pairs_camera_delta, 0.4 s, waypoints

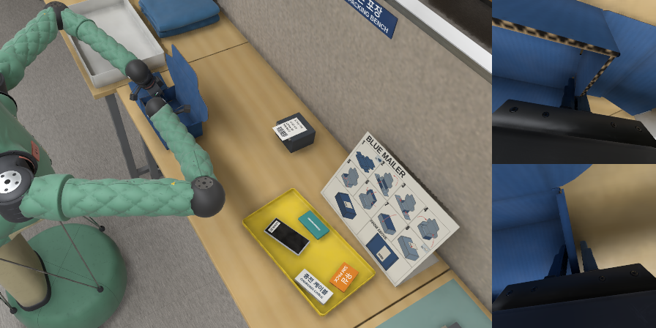R -235 -105 1839, 42 45 79, 52 59 -61, 25. L -352 -278 1962, 33 39 86, -53 -68 51, 2. Base. Camera 1421, 1 -61 -79

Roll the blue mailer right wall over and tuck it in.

R: position x=+2 y=+9 z=+11 rotation rx=-0.1 ry=+1.9 rz=-0.9 grip=-10 | L: position x=+0 y=+1 z=+0 rotation rx=+0.1 ry=+0.3 rz=+0.0 grip=-2 | base forward=+0 left=+0 turn_left=+0.0
